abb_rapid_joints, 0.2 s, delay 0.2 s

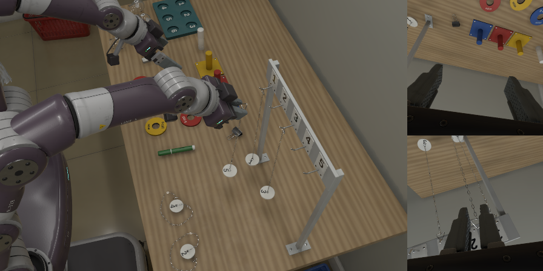R joints -21 18 7 82 3 31 14, 588 18 1206, 62 26 -74, -16 97 21, 17. L joints 12 -3 10 115 0 24 -2, 472 277 1152, 55 12 -83, -19 98 1, 94. Torso joints 717. Camera 421 -480 1875, 10 55 -83, 98 -22 -3
T_ROB_R: MoveAbsJ [-20.8,18.1,7.0,82.4,2.8,30.6,13.9], vmax, fine, tool0;
T_ROB_R: g_MoveTo 17.3;
T_ROB_L: MoveAbsJ [12.0,-2.9,10.2,114.7,0.2,23.7,-1.7], vmax, fine, tool0;
T_ROB_L: g_MoveTo 94.0;
Set_torso [717.3];

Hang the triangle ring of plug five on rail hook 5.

T_ROB_R: MoveAbsJ [-15.6,12.4,8.9,88.6,1.3,26.4,9.9], vmax, fine, tool0;
T_ROB_R: g_MoveTo 16.1;
T_ROB_L: MoveAbsJ [12.0,-2.9,10.2,114.7,0.0,23.6,-1.6], vmax, fine, tool0;
T_ROB_L: g_MoveTo 93.5;
